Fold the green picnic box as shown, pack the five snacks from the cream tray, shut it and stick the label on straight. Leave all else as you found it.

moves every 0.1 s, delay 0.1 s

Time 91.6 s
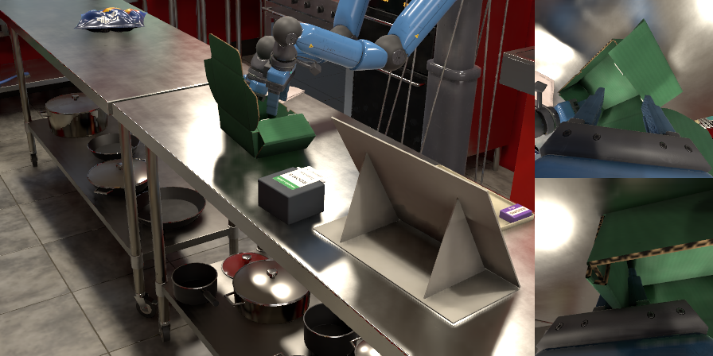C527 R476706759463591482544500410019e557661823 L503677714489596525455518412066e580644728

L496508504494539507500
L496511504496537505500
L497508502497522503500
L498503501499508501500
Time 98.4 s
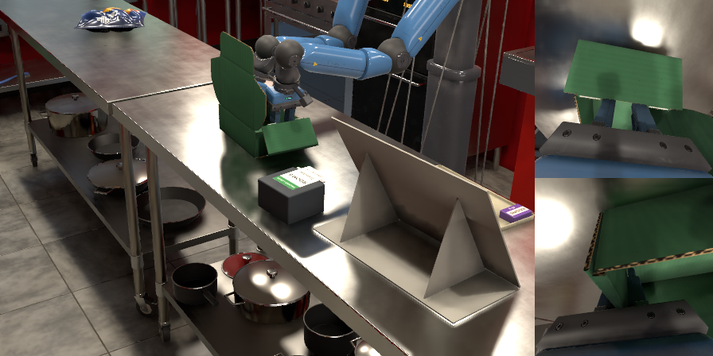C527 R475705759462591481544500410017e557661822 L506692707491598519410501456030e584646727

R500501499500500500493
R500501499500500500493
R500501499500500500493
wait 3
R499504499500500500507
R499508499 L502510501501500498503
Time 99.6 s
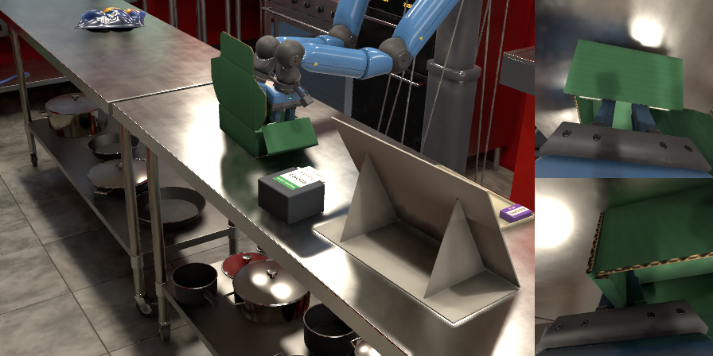C527 R475706759462590481545500411014e557661822 L506692707490598520410500456030e584646727

hold
R499517499 L501509500
R499517499
hold
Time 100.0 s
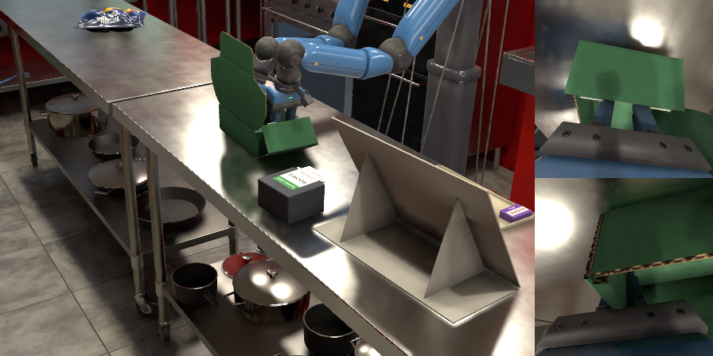C527 R475707759463591481544500410014e556661822 L507692707491598520410500456033e584646727

hold
hold
R499517499500500500509
R499518499
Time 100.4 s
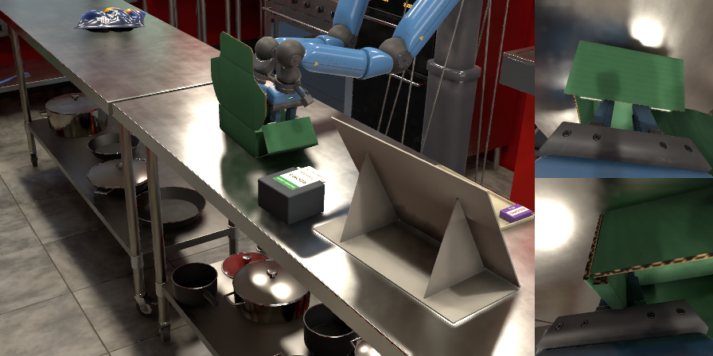C527 R475707759463591481544500410014e556661822 L507692707491598520410500456033e584646727

R499519499
R499520499
R499521499
R498521499
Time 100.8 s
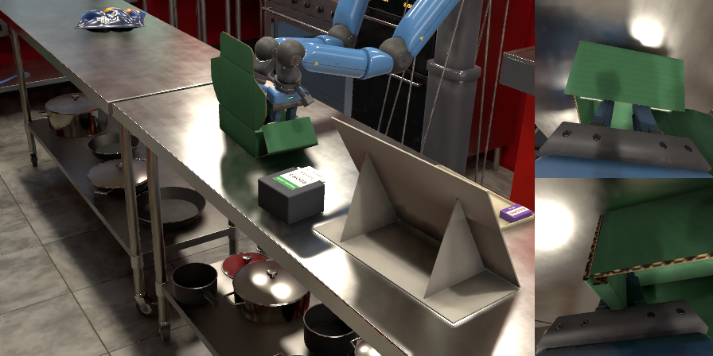C527 R476707759464591482544500410015e556661822 L507692707491598520410500456033e584646727

hold
hold
hold
R498520499499500502490
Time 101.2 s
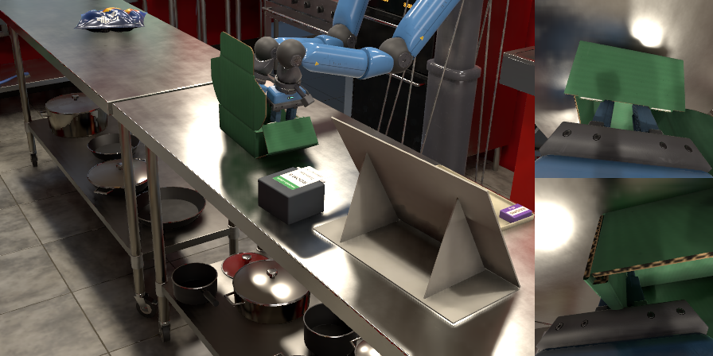C527 R476707759464592482545500411014e556660822 L507692707491598520410500456033e584646727

R498519499
R498518499
R498517499
R498516498
R498515498
hold
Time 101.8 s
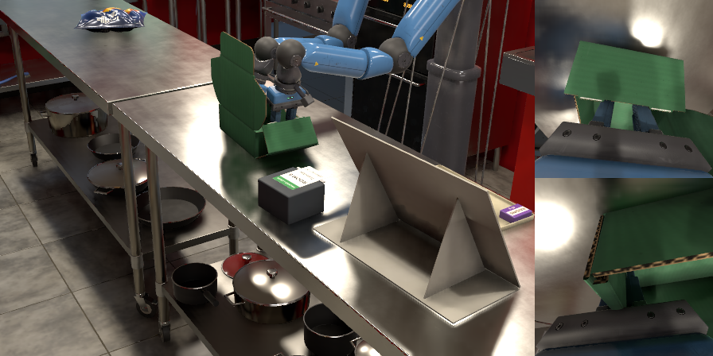C527 R476707759464592482545500411013e556661822 L507692707491598520410501456033e584646727

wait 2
R498513498 L500492500500500498505
R498512498 L500475500500500498508
R498510499 L497467499500500500500
L497472499500500500512
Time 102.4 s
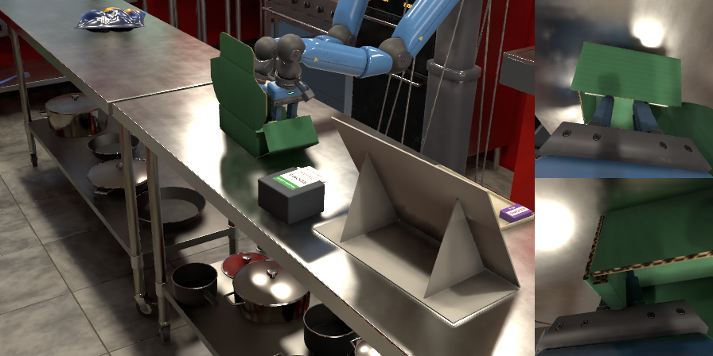C527 R476707759464592482545500411013e556661822 L508687708492598520410502456034e583646727

R498509499 L498483498501499499500
L499493497502496498517
L501500492506487496500
L502505487510478494505
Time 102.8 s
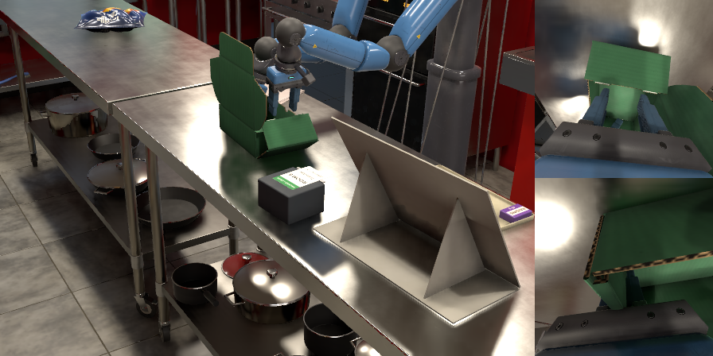C527 R476707759464592482545500411013e556661822 L507678707493598521412503453051e581644726

L504507484514469491500
L504508483517464489506
L504509484517465489500
L503509486516467490505
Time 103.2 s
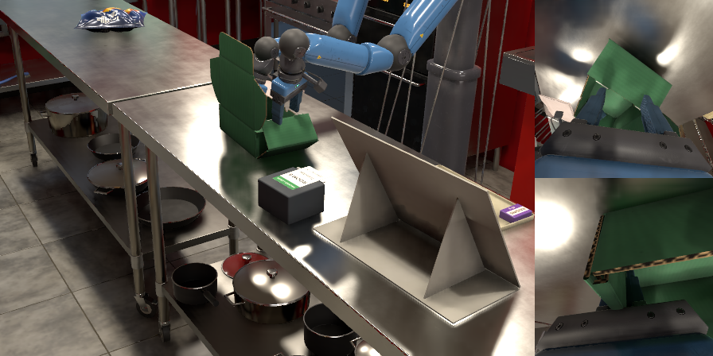C527 R476707759464592482545500411013e556661822 L510680701492593537441525423062e582641719

L503510489515469490500
L502511491514471490505
L502513493514472490500
L502514494515472491506
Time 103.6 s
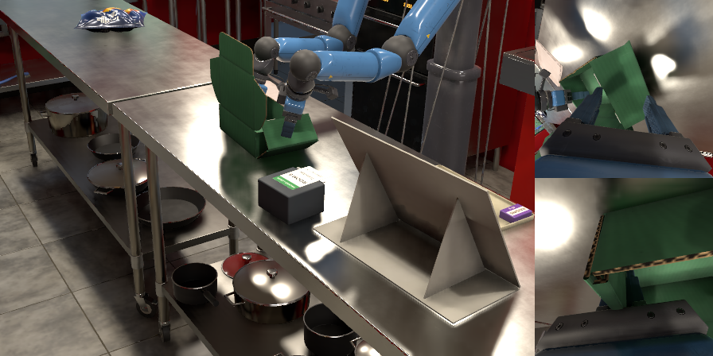C527 R476707759464592482545500411013e556661822 L512684697484584552487550415072e585640713

L502516495516472491500
L502516495515474491500
L501510497509484494500
hold
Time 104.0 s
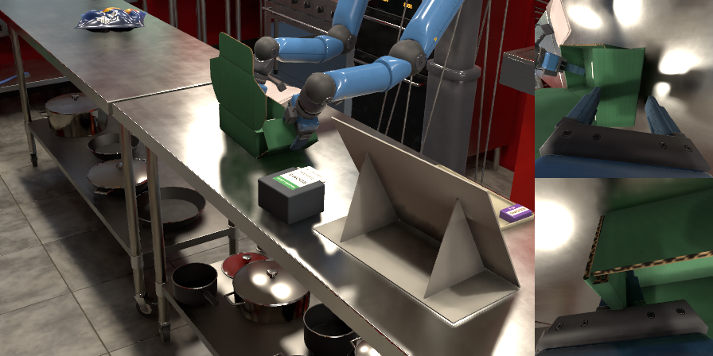C527 R476707759464592482545500411013e556661822 L513690694471574561528567432078e590643711

hold
L498502499500500500500
hold
L498501501501500500497
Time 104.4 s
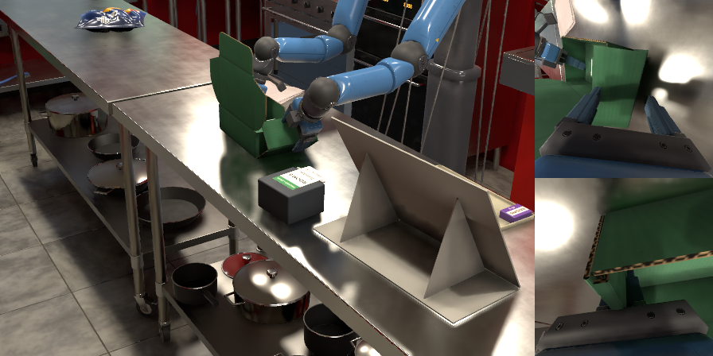C527 R476707759464592482545500411013e556661822 L513691694470573562532569435078e591643711

L493500511504500502500
L488499521506500503500
L486497526500500499500
L486495526491500496491
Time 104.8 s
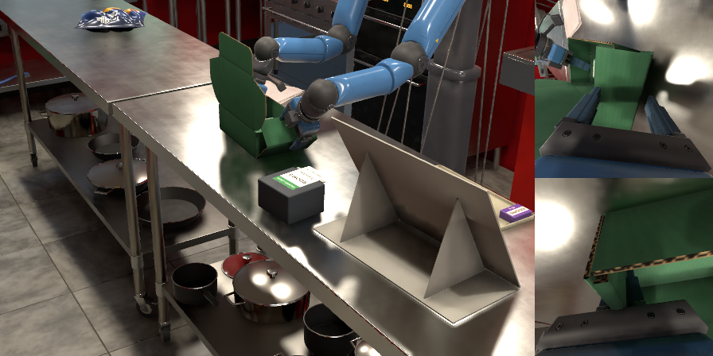C527 R476707759464592482545500411013e556661822 L511690699468569565530573438078e590644712

L486501525486500495500
L486509522484500496500
L487519514480499499500
L489526505476498503490
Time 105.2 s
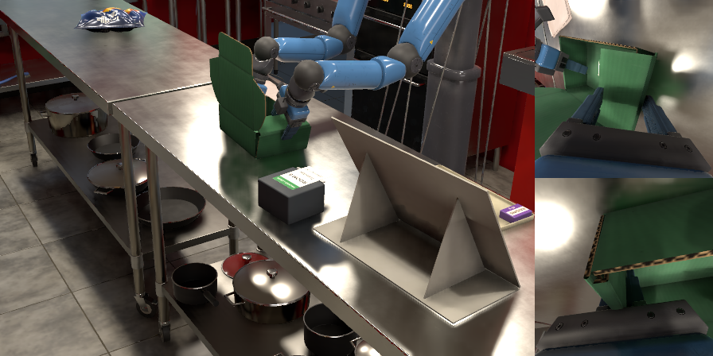C527 R476707759465592482545500411013e556661822 L506690710472582551535558426069e589648722

L491528500473497506500
L493526496471495507484
L496521493469492506500
L499516493470491504476
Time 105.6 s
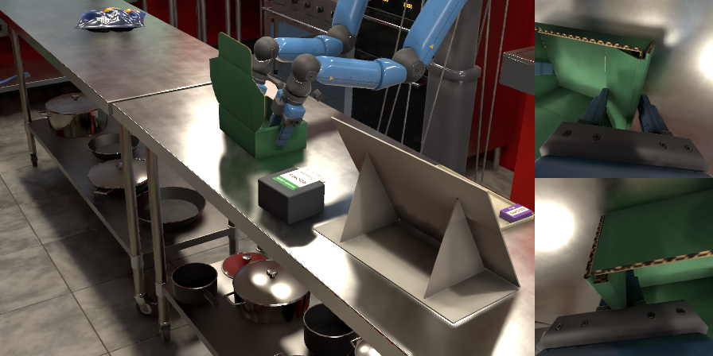C527 R476707759465592482545500411013e556661822 L502701710465593513537527411046e596655733

L500509492481494502500
L500506495493498500469
L500505496
L500505498500500499500
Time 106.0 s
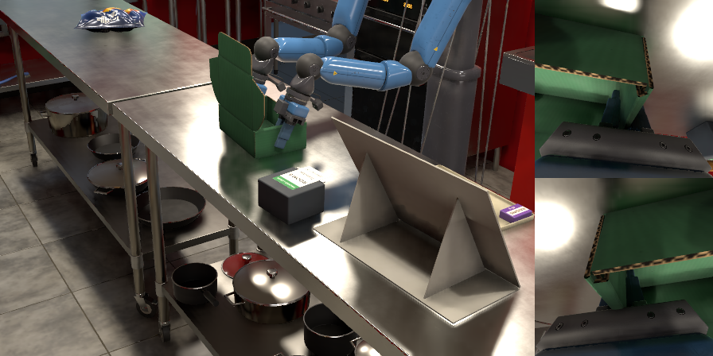C527 R475707759464592483545500411013e556660822 L503704707462591482544501410013e601659740

L499505498
hold
hold
L499509499501501500507
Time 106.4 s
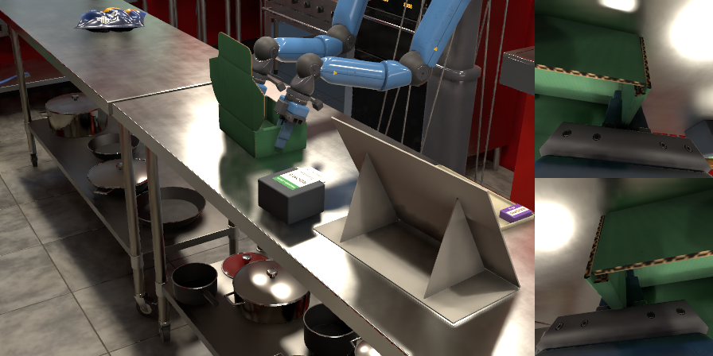C527 R475707759465592482545500411013e556660822 L504704706462591481545500411012e601659740

L499513499
L499517499
L499521499
L499525498
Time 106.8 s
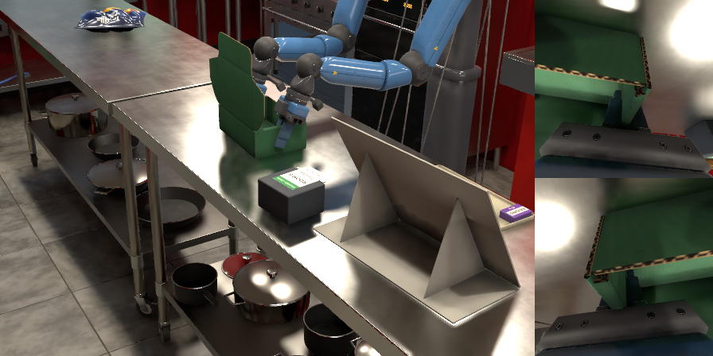C527 R475707759465592482545500411013e556660821 L503704706462590481545500411014e601659740

L500523499501501499507
L500521499
hold
hold
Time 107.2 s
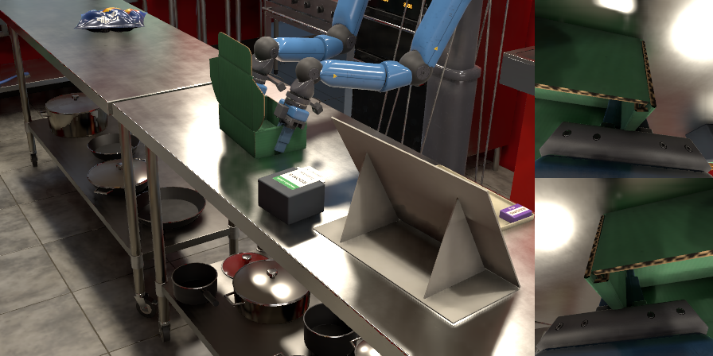C527 R476707759465592482545500411013e556660821 L503707706462591481545500411014e601659740

R498508498499501503510 L500516499501501500510
R498507498499501503520 L500514499501501500519
R498505498 L499508498
R498501498498501502521 L499500497
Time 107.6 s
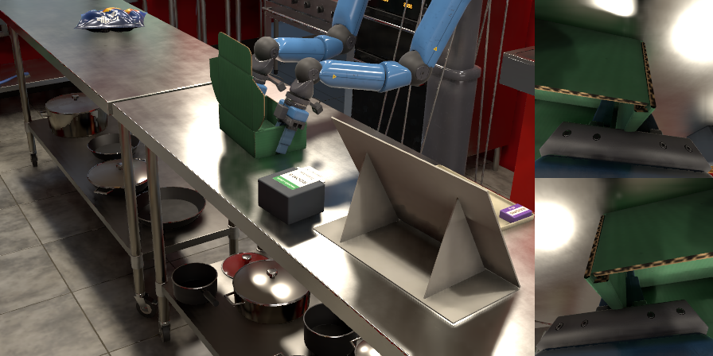C527 R476707759464592483545500411013e556660821 L504707707463591482544500410033e601659740

R498490498 L499481497
R498478499 L498460498
R499462500 L499446499
R501452501 L502445500
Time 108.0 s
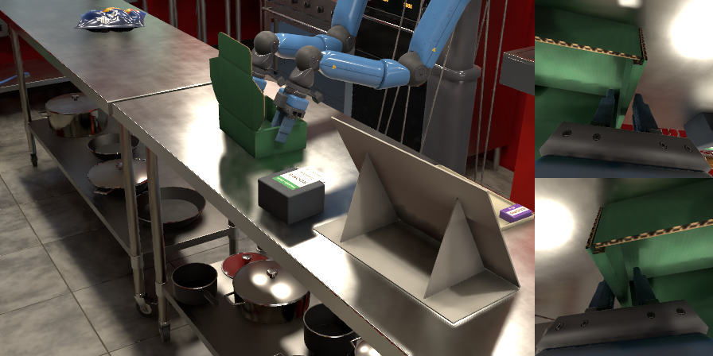C527 R475701759463591482544500410034e556661822 L503695706462591482544500410033e601659740

R501455501500500501500 L506457498
R500464500500499501500 L509471496500499500500
R498473501500497500500 L515480492500498500500
R496478502499496501500 L521483489500498500503
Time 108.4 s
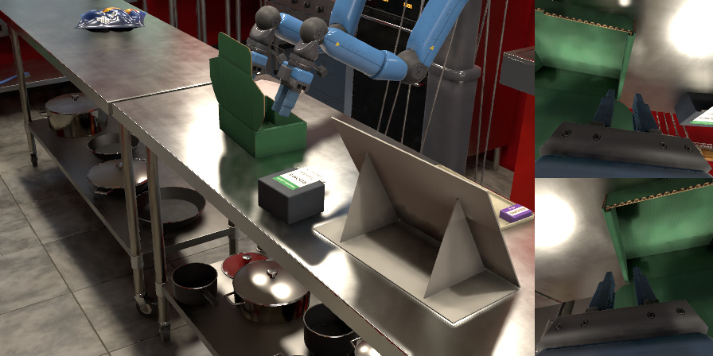C527 R475683759462591481545500411034e554659819 L506678705462590481545500411033e598657738

R496481504498493501500 L528485486499498501500
R496482505498490502500 L535485484499497501500
R494483507498486503500 L543486482499497501500
R493484509497483503503 L549487479499496501505
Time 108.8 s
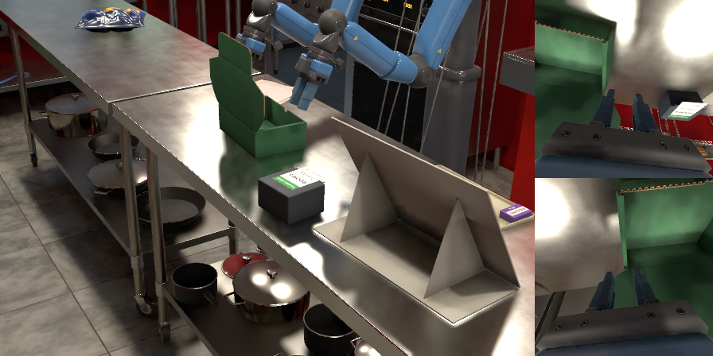C527 R473674761463589474556499417034e551659820 L519671698461590479548500412036e604660738

R491486511496480504500 L555489475499495501500
R490488511495478505500 L560490472498495502500
R488489512495474505500 L567492469498494502500
R487489514494471505500 L573493467498494502503
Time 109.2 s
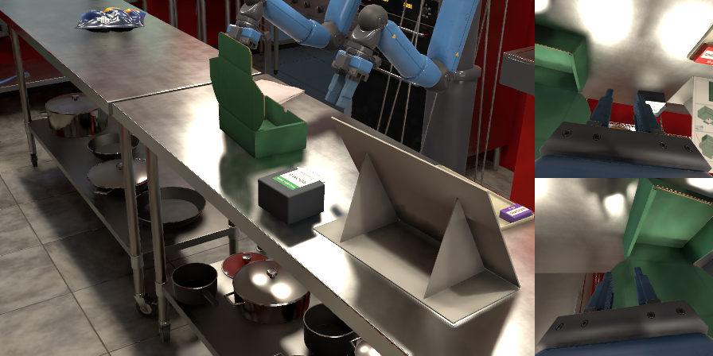C527 R469668765469585457580499439037e548659824 L545666687460588474554500416038e617664738

R487491516494468506500 L578494464498494502500
R486493516494466507503 L582496463498493502500
R486494516493466507500 L582497463498493502500
R486495516493467506500 L580498463498493502500
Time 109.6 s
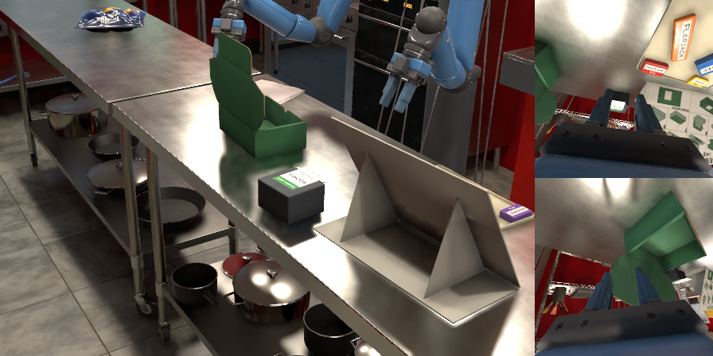C527 R463664772487578438599504484040e540656829 L579663672459586468562501421041e631666743

R486497515494468506500 L580499463498493502504
R485498515494468507500 L581500462498493501500
R486499515494469506500 L581500462497493501500
R491499511496479504503 L559500473498494501500
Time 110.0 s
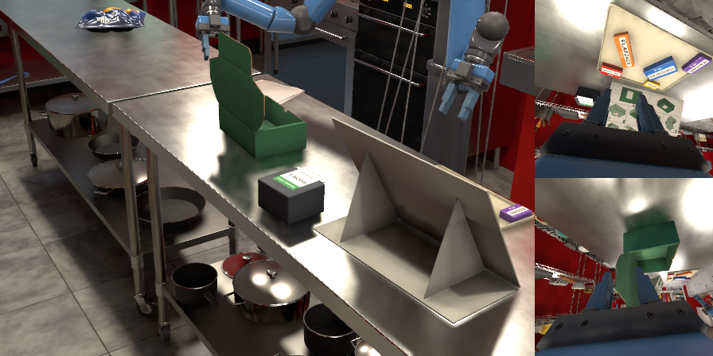C527 R456663779513571431594514532040e526648833 L614663656459583462569501427045e636666741

R497499505498492502500 L526500488
hold
hold
hold
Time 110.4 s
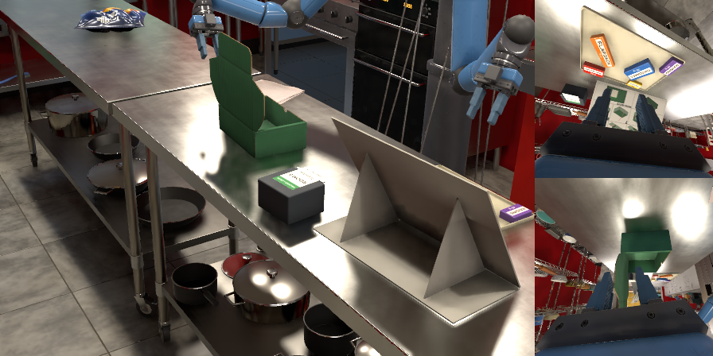C527 R455663781521569431588517544040e519642834 L625663652460582460571501430045e638665736

hold
hold
hold
hold
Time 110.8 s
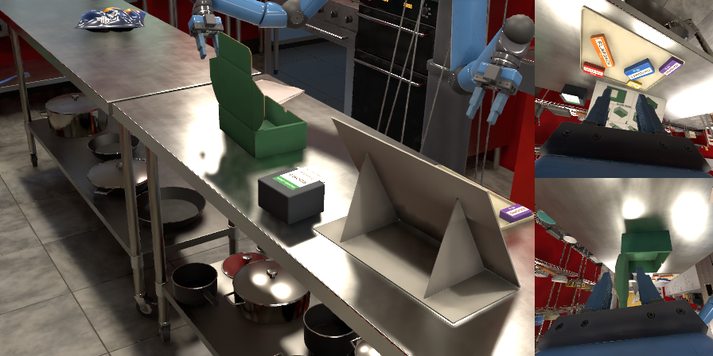C527 R455663781521569431588517543043e519642833 L625663652460582459572500430045e638665736

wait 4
L501500500
hold
hold
L495522480504514489512
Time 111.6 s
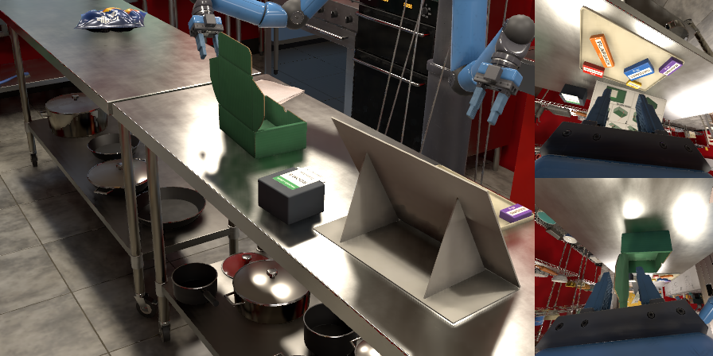C527 R455663781521569431589517543043e519642833 L625663652460582459572500430045e638665736

L491545460508528478523
R500500499 L488552453509532476500
L487551456510531476534
L487546462510529477500
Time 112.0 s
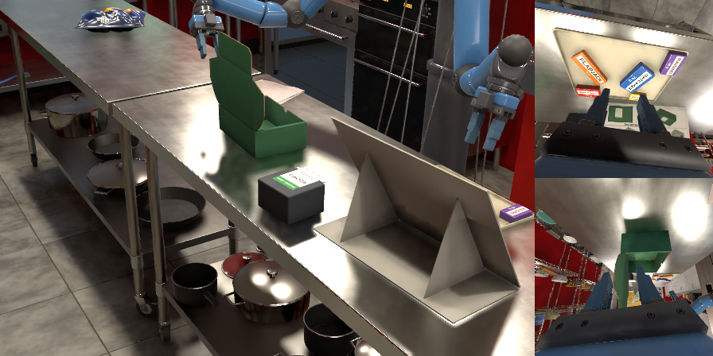C527 R455663782521569431589517543043e519643834 L622678638472594479545493411056e637661721

L488540468509527479500
L491531477507521483500
L495515489504511491500
hold
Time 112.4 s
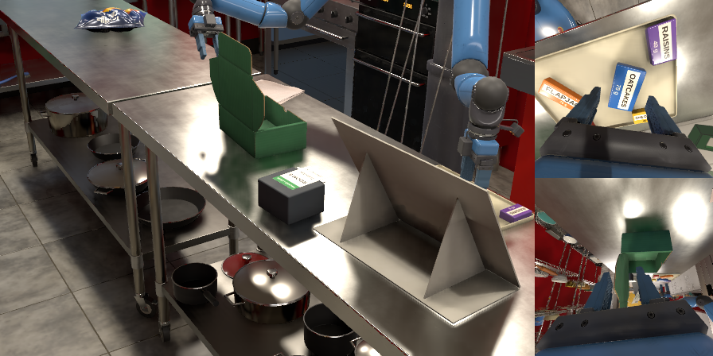C527 R455663781521569431589517543043e519643833 L617696624498600500506500400079e629652702

hold
L501500500499500500500
L500504499
L500514500
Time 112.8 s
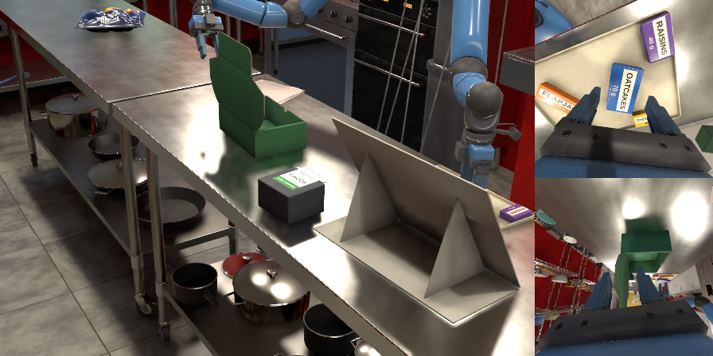C527 R455663781521569431589517543043e519643834 L616697623500600501503501400079e628651701

L500521500
L500524501
L500520501
L500511501
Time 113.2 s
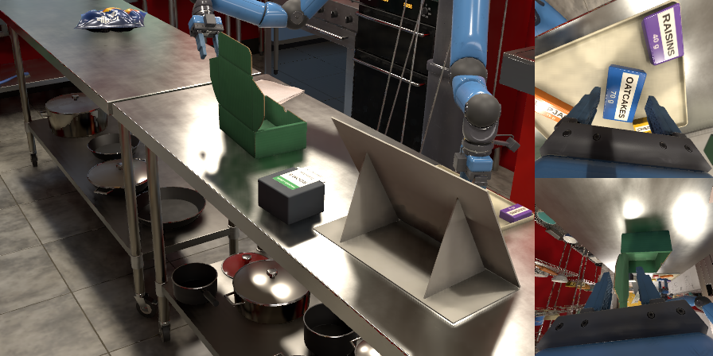C527 R455663781521569431589517543043e519643834 L616705623500600501503501400079e629652701

hold
hold
L501499500500500500471
hold
hold
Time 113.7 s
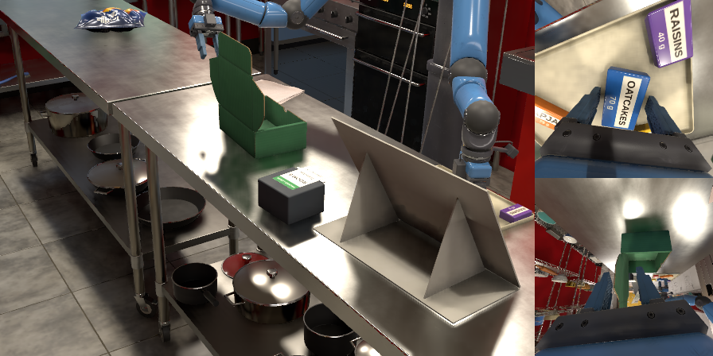C527 R455663781521569431589517543043e519643834 L617708623500600501503501400079e629652702

L500500500
hold
hold
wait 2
L500480500500500500490
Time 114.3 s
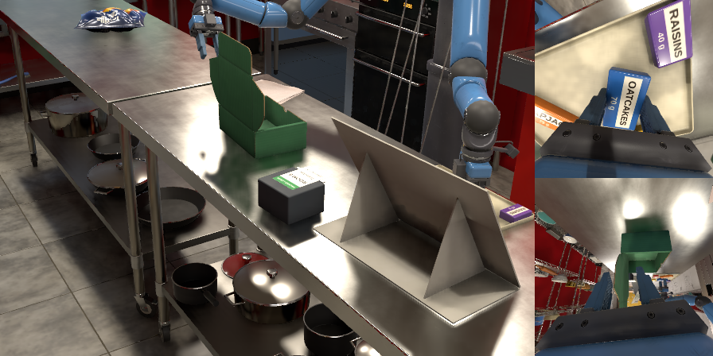C527 R455663781521569431589517543043e519643834 L616708623500600501503501400057e629652702

L498462501
L492462506499499501500
L483472514498497502500
L470478524497495504500
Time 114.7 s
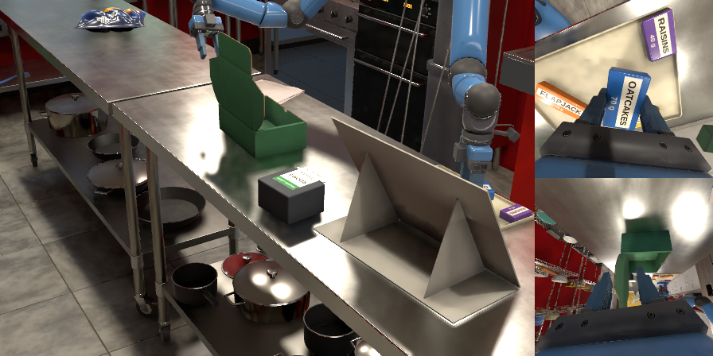C527 R455663781521569431589517543043e519643833 L615696624499600500503500400056e628652702

L458481533496493505500
L448484542496491506500
L441485548496491507500
L436487552495491507500
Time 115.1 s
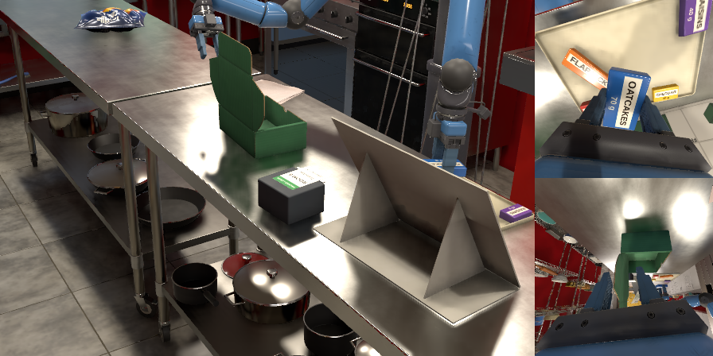C527 R455663781521569431589517543043e519643834 L598688638493600493514494401056e624658713

L434490554495490507500
L436493553497491506500
L438495551498493504500
L441497548500494502500
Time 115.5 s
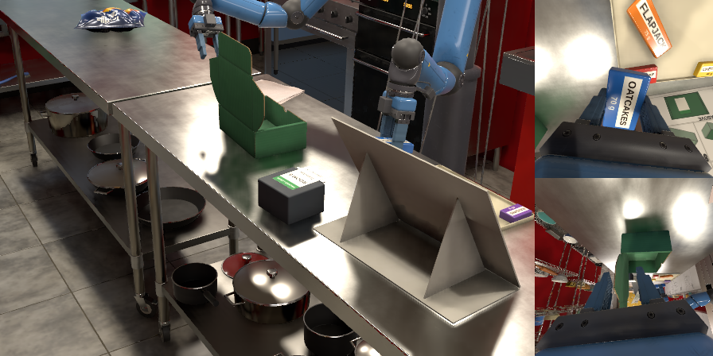C527 R455663781521569431589517543043e519643833 L570683660486598484529489405056e620662728

L443498547501495501500
L440499550503496499500
L436500554505496497500
L434500557506496497500
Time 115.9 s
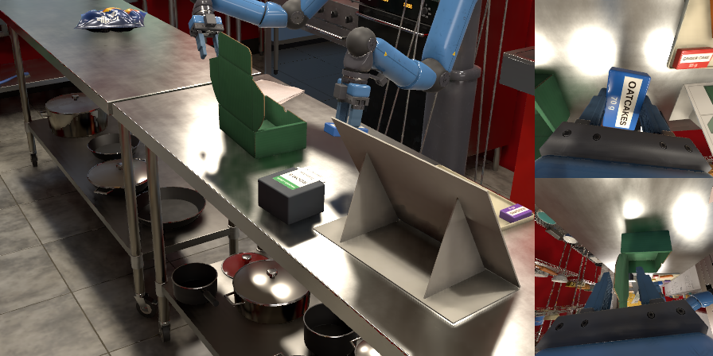C527 R455663781521569431588517543043e519643833 L544683682487598484536490407056e610661732

L435500557506496496500
L438500554507497495500
L442500550507497496500
L450500544506498497500
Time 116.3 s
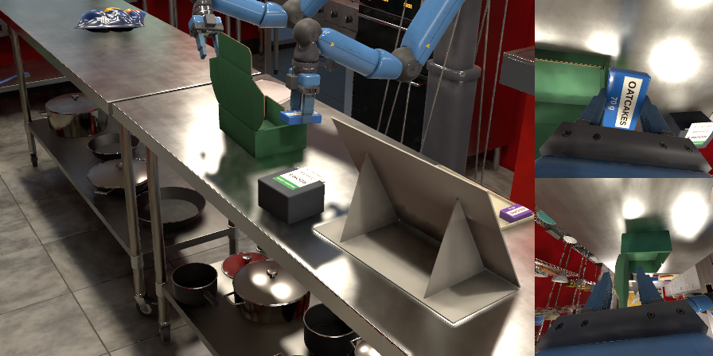C527 R455663781521569431589517543043e519643833 L516683706495600492541495409056e590653735

L460500535505498497500
L474502524504499498500
L485508513
L494525505501500500500
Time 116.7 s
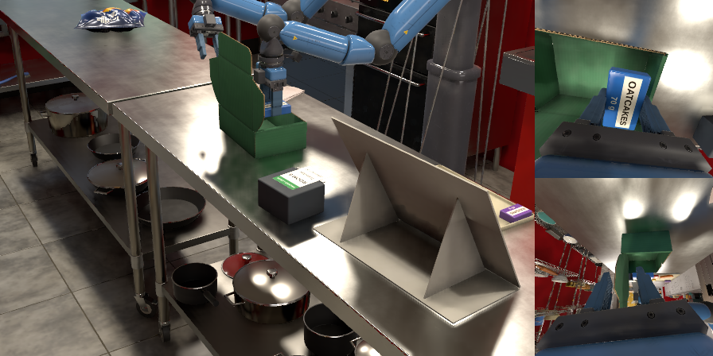C527 R455663781521569431589517543043e519643834 L499684721500600499544500410056e575642738

L499539502
L501542500
L500535500
L500528500
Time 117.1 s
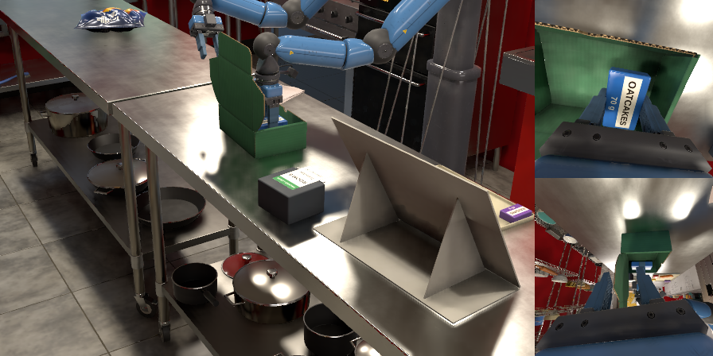C527 R455663781521569431589517543043e519643834 L497698723500600500544500410056e575642738

L500522500500500500511
L500512500
hold
hold
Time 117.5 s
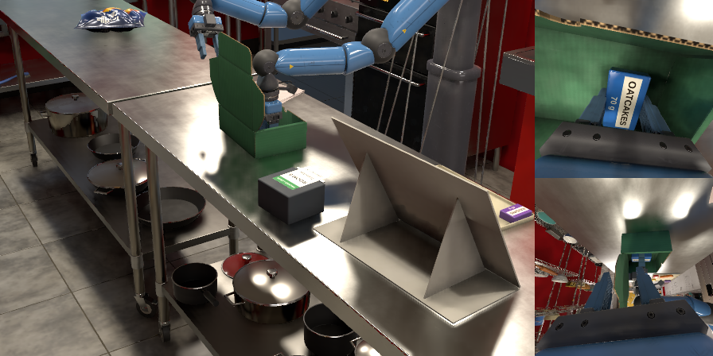C527 R455663781521569431589517543043e519643834 L497708722501600501544500410056e575642738

hold
hold
hold
hold
L500481500
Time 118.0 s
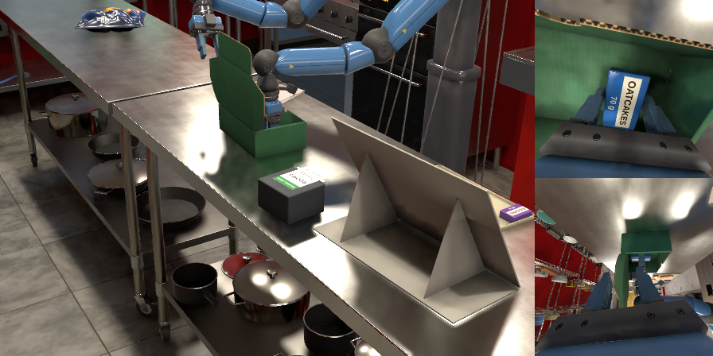C527 R455663781521569431589517543043e519643834 L497708722500600500544500410067e575642738

L501462499500499500500
L502453496500494500500
L505455491499488500500
L510466484498482500500
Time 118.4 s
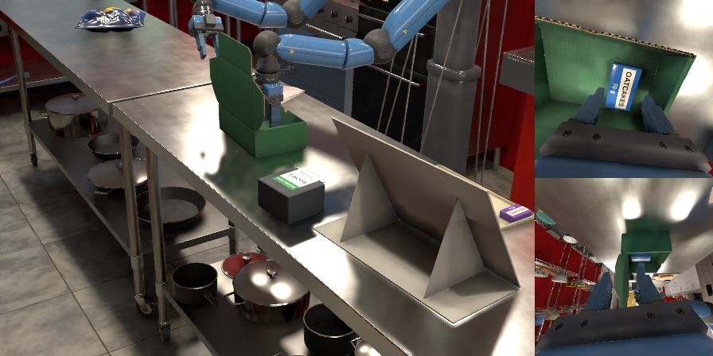C527 R455663781521569431589517543043e519643834 L498692721500600500549500413067e575642738

L517479476498476499496
L528490467498470499500
L535497463498469499495
L529505472498477499500
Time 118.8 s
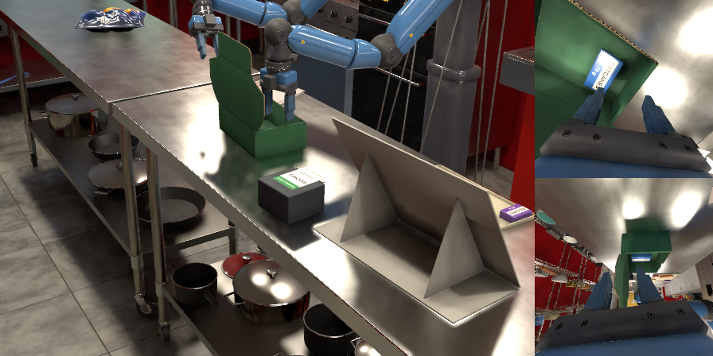C527 R455663781521569431589517543043e519643834 L507684710501600497578498438067e579645734

L518511483498487499500
L508513493499494499500
L502513499
L499512501
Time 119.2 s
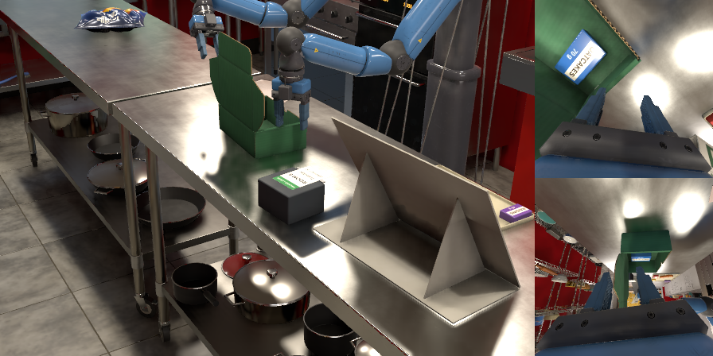C527 R455663781521569431588517543043e519643833 L514689703502600496588496453062e585649732

L500512500
L501513500
hold
L500512500
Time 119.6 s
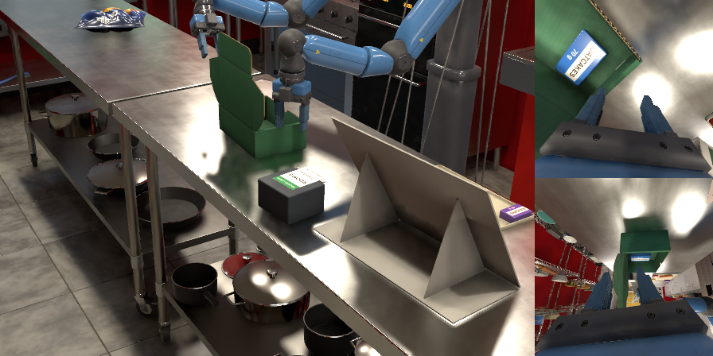C527 R456662782520569431588517543043e519642834 L513689703500600496588498453062e586649732

hold
hold
hold
L502495499499500498500
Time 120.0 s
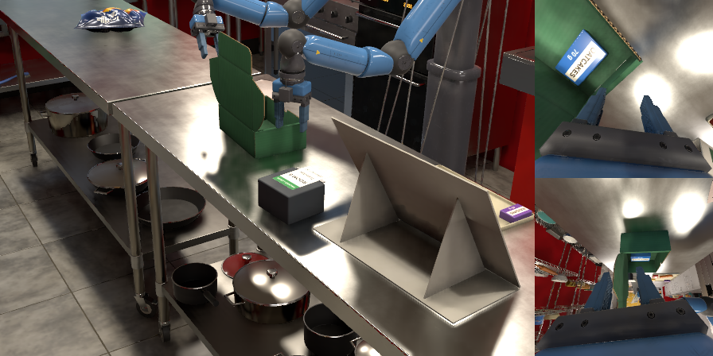C527 R456663782520569431588517543043e519643833 L513690703500600497588498453061e586649732

L506480496498500499500
L517482488496499504500
L535496481495498509500
L554506473494498512500
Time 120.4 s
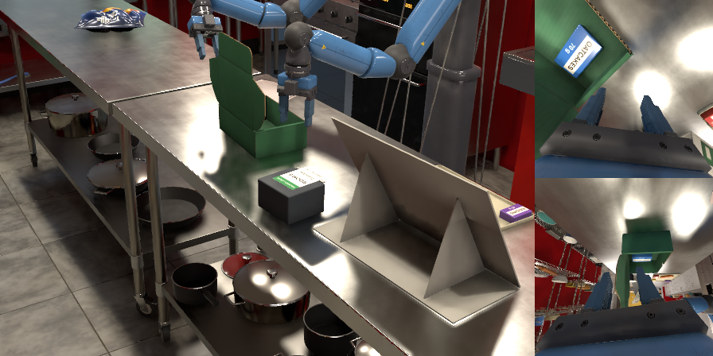C527 R454663781521569431589517543043e519643834 L518685700496600493589500454062e589651732

L566509467494498514500
L570510463494498514500
L568511462495498511500
L563511465496499506500
